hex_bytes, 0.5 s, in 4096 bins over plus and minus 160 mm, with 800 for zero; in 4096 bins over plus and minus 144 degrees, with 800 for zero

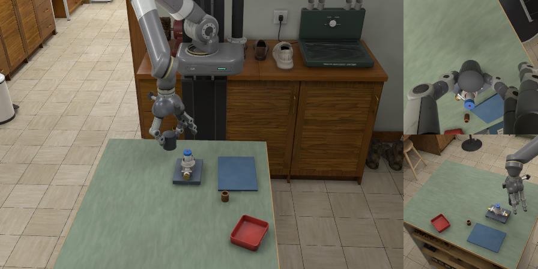R -138 876 1348, 0 100 -1, 73 1 68, 44, tips 0 -35 175, 30 103 173, 0 33 178, -30 97 175. Camera 996, -1 54 84, 100 2 0

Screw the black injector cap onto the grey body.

3D57F25FE7FD7FD662CEC8008008008007DC812800800800800800800
